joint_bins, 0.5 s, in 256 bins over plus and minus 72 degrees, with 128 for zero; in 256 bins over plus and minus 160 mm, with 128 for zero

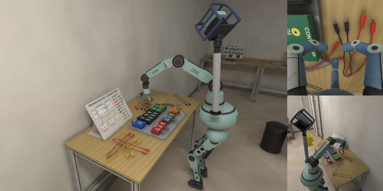R joints -17 48 72 -1 57 47, 566 181 898, -5 0 -100, 87 -49 -5, 35, tips 0 -26 133, 22 12 133, -22 13 133. Torso joints 290. Base. Camera -272 1586 1661, 48 -78 -39, -85 -52 0

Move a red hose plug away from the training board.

130 135 124 134 128 120 63 128 128 128 128 128 128 128 128 128 128 128 128 128
